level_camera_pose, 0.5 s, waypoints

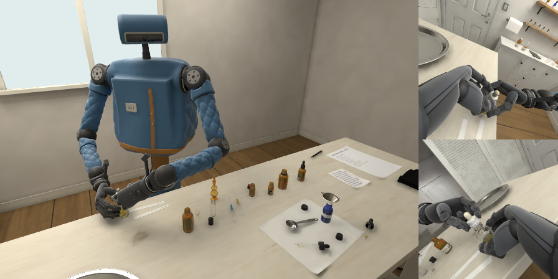R -346 589 715, 91 30 -28, -30 -1 -96, 31, tips 17 22 124, 26 69 125, 6 70 124, -14 67 121. L -334 537 705, -56 56 61, 63 -18 75, 6, tips 16 -31 124, 25 -62 125, 6 -45 64, -14 -43 56. Camera 1537, 0 40 91, 100 1 0
R414647429591530472470499404031t500500500i500500500m500500500r500500500 L417634426444556561563482575006t500500500i500500500m500500500r500500500

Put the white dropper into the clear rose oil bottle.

R413648429591530472470500404016t503530491i499484495m500490497r500495499 L417635426444556561563482575000t502493498i499507498
